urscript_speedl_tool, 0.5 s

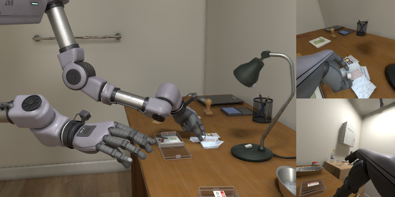R -31 294 672, 79 61 -6, 46 -65 -61, 96, tips 15 -12 123, 26 105 124, 5 106 125, -16 106 122, -40 102 103. L 189 430 1146, 45 87 -20, -26 -9 -96, 15, tips 15 -25 125, 22 -68 126, 5 -44 74, -11 -40 66, -27 -38 59. Base. Camera 452, 0 24 97, 100 2 0

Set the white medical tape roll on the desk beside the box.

speedl(in_tool([0.000, 0.000, 0.000, 0.00, 0.00, 0.00]), a=5) # right
rq_move(0) # right
set_thumb([0.000, 0.000, 0.000]) # right
set_index([0.000, 0.000, 0.000]) # right
set_middle([0.000, 0.000, 0.000]) # right
set_ring([0.000, 0.000, 0.000]) # right
set_little([0.000, 0.000, 0.000]) # right
speedl(in_tool([0.014, 0.001, -0.108, -0.07, 0.20, 0.00]), a=5) # left
rq_move(214) # left
set_thumb([0.000, 0.000, 0.000]) # left
set_index([0.000, 0.000, 0.000]) # left
set_middle([0.000, 0.000, 0.000]) # left
set_ring([0.000, 0.000, 0.000]) # left
set_little([0.000, 0.000, 0.000]) # left
set_base([0.000, 0.000, 0.000])
